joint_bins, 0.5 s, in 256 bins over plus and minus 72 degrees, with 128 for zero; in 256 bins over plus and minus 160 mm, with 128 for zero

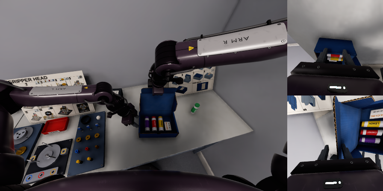R joints 127 23 -117 113 -65 -2 87, 518 -63 239, 48 1 -88, -88 -1 -48, 42. L joints 92 44 -108 118 -50 1 73, 396 41 83, 1 -43 -90, 100 2 0, 50. Torso joints 766. Base. Head 0 49. Camera 133 1 624, 66 0 -75, 0 -100 0

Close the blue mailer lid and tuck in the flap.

138 131 134 134 122 138 132 186 128 128 128 128 128 128 128 116 128 128 128 128 128 128
